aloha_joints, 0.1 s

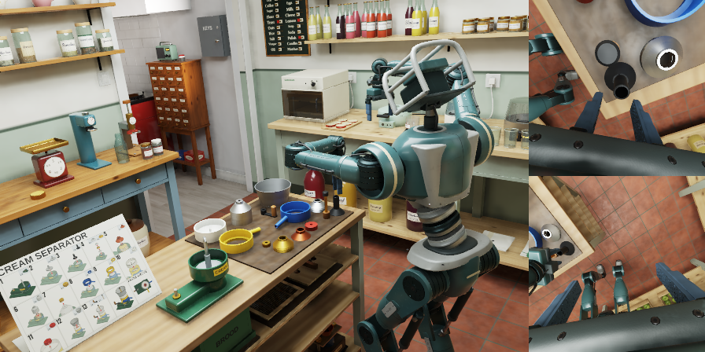R joints 137 33 -118 81 -53 98 -139, 476 -203 397, 0 0 -100, 0 -100 0, 110. L joints 91 19 -97 88 -89 82 -39, 477 39 118, 0 -1 -100, 95 -31 1, 42. Torso joints 387. Base. Camera -955 1119 870, 83 -43 -35, -49 -87 -10
[1.584, 0.331, -1.701, 1.530, -1.552, 1.434, -0.686, 0.38, 2.391, 0.576, -2.056, 1.408, -0.921, 1.704, -2.434, 1.00, 0.387, 0.000, 0.000, 0.000]

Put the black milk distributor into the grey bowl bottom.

[1.577, 0.335, -1.704, 1.518, -1.557, 1.427, -0.703, 0.38, 2.391, 0.575, -2.056, 1.407, -0.921, 1.704, -2.434, 1.00, 0.387, 0.000, 0.000, 0.000]
